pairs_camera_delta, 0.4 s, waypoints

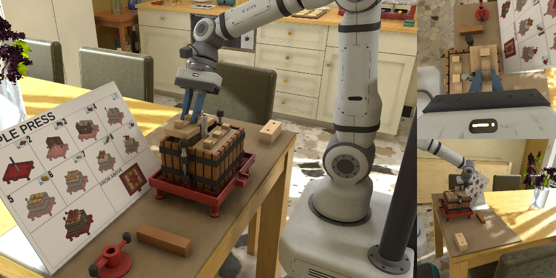R -49 -56 999, -24 97 -3, -89 -21 40, 20. Camera 625, 0 -89 -46

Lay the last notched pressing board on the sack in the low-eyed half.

position x=+3 y=+8 z=-1 rotation rx=+4.5 ry=+0.7 rz=-1.3 grip=-11
